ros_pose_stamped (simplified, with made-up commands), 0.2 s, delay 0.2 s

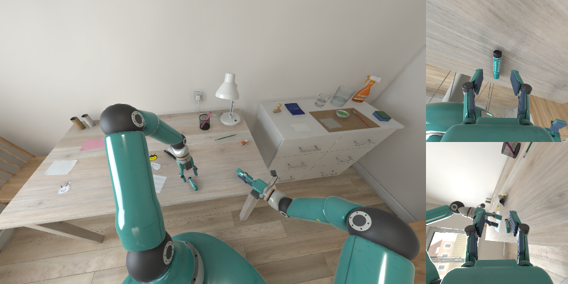R 487 157 138, 14 98 -12, 29 -15 -95, 50. L 357 378 65, -8 -23 -97, 94 -34 0, 56. Camera 125 48 751, 54 41 -73, 60 -80 0
right_pose: {position: {x: 0.4875, y: 0.1565, z: 0.1378}, orientation: {x: -0.744, y: -0.065, z: -0.148, w: 0.648}}
right_gripper: {position: 0.0501}
left_pose: {position: {x: 0.3571, y: 0.3783, z: 0.0649}, orientation: {x: 0.813, y: 0.570, z: -0.099, w: 0.072}}
left_gripper: {position: 0.0563}

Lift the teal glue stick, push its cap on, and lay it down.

right_pose: {position: {x: 0.4875, y: 0.1565, z: 0.1378}, orientation: {x: -0.744, y: -0.065, z: -0.149, w: 0.648}}
left_pose: {position: {x: 0.3598, y: 0.3853, z: 0.1269}, orientation: {x: 0.813, y: 0.570, z: -0.100, w: 0.072}}
left_gripper: {position: 0.0598}
